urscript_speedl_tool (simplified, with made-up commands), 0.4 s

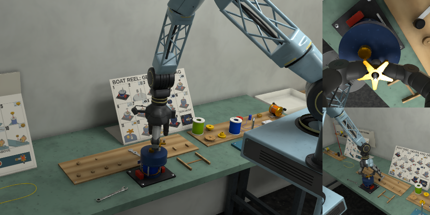R 35 802 1482, 0 100 0, 8 0 100, 23, tips 0 -26 158, 30 107 170, 0 21 160, -30 107 170. Base. Camera 926, 3 40 92, 100 -7 0

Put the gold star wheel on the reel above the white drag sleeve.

speedl(in_tool([-0.001, 0.000, 0.007, 0.00, 0.00, 0.00]), a=5)
rq_move(211)
set_thumb([0.000, -0.012, 0.003])
set_index([0.000, 0.000, 0.000])
set_middle([0.000, 0.012, 0.003])
set_ring([0.000, 0.000, 0.000])
set_base([0.000, 0.000, 0.000])
